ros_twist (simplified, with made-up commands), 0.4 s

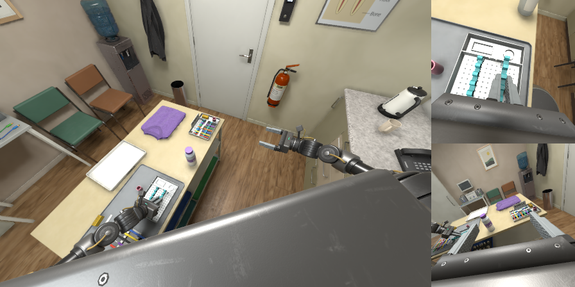R 478 -378 298, 69 71 -16, 70 -70 -14, 110. L 384 232 53, 49 -40 -77, -63 -78 0, 11. Base. Camera 119 -19 881, 54 -15 -83, -26 -96 0

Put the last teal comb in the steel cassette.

right_twist: {linear: {x: 0.000, y: 0.000, z: 0.000}, angular: {x: 0.00, y: 0.00, z: 0.00}}
right_gripper: {position: 0.110}
left_twist: {linear: {x: -0.002, y: 0.002, z: -0.021}, angular: {x: 0.00, y: 0.00, z: 0.00}}
left_gripper: {position: 0.000}
cmd_vel: {linear: {x: 0.000, y: 0.000}, angular: {z: 0.000}}
